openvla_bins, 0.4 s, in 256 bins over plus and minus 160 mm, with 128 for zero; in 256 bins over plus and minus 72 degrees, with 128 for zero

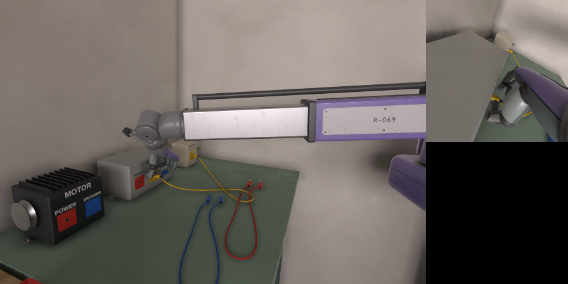R -186 112 821, -25 92 32, 42 -19 89, 10, tips 17 27 104, 18 68 105, 7 36 83, -8 30 74, -18 32 65. Base. Camera 348, 3 -97 -22

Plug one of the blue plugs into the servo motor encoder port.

165 103 107 128 128 128 27 128 128 128 128 128 128 127 128 130 127 129 130 127 129 130 128 128 128
